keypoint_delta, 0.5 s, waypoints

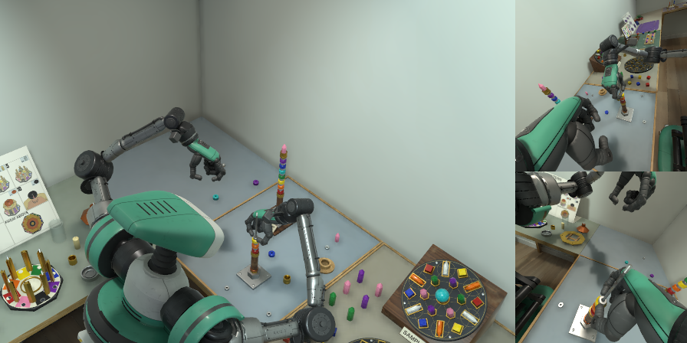R 39 1317 1243, -25 95 -19, -61 0 79, 8, tips 17 30 106, 18 63 108, 6 44 66, -10 41 59, -21 41 54. L -116 1189 1364, -2 95 -31, -100 0 6, 16, tips 17 -25 106, 17 -69 107, 6 -43 74, -10 -40 66, -21 -39 60. Base. Camera 2257, 2 64 77, 100 -4 0

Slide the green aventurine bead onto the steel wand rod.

R500500500504500495496500505t500496500i499505500m500500508r500499507l500499505 Lt500500500i500500500m500500500r500500499l500500500 B500500500
